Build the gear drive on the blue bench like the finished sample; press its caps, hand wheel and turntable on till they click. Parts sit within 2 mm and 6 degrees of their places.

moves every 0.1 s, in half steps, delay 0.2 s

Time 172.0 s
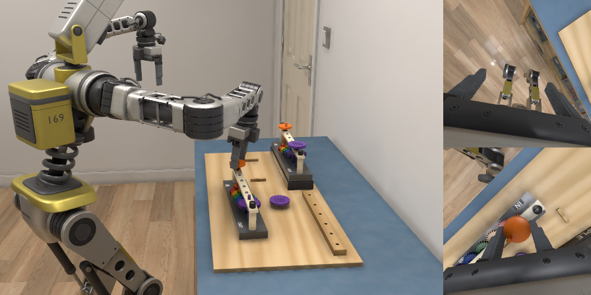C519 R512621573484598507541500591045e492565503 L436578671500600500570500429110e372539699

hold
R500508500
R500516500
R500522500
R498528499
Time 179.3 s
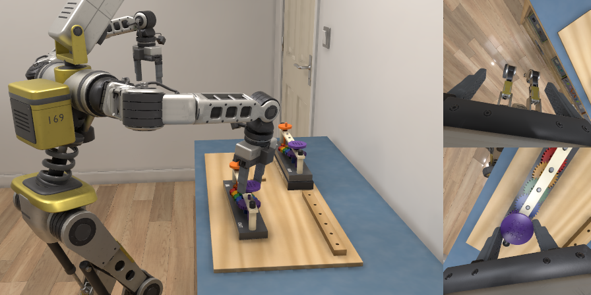C519 R518616524487598512564500577056e462554483 L436578671500600500570500429110e372539699

R500506500494504501500
R502512501490506503500
R502514501492504504500
R501514498
R500514497
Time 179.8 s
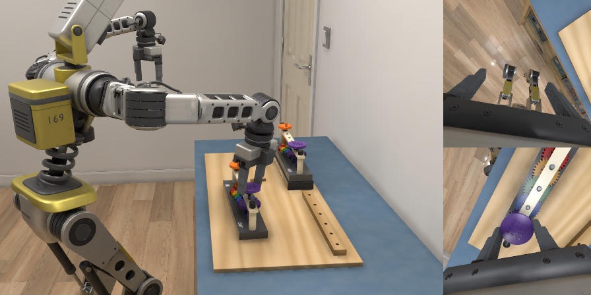C519 R518618524485599507566504575056e465553484 L436578671500600500570500429110e372539699

R500514500
hold
hold
hold
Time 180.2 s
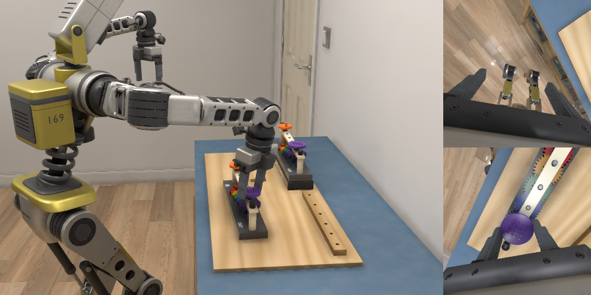C519 R518621524485599507566505575056e465553484 L436578671500600500570500429110e372539699

R500508500
R500518500
R500524497498500499500
R498530496
R498532496
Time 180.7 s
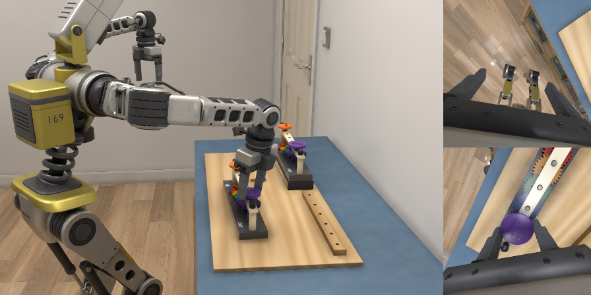C519 R519621524486599508566503575056e465553484 L436578671500600500570500429110e372539700

R498534496
R498534496
hold
hold
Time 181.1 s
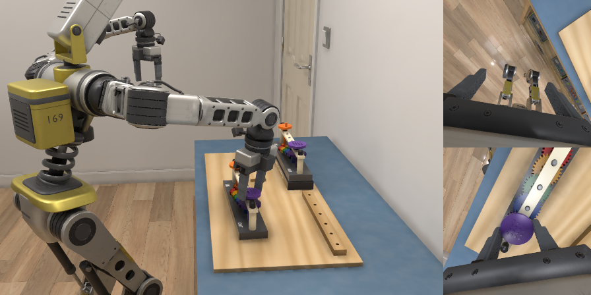C519 R519622524487599508566503575056e465553484 L435578671500600500570500429110e372539700

R498524496
R498514496
R498506496
R498502496499500502511
R498500496
hold
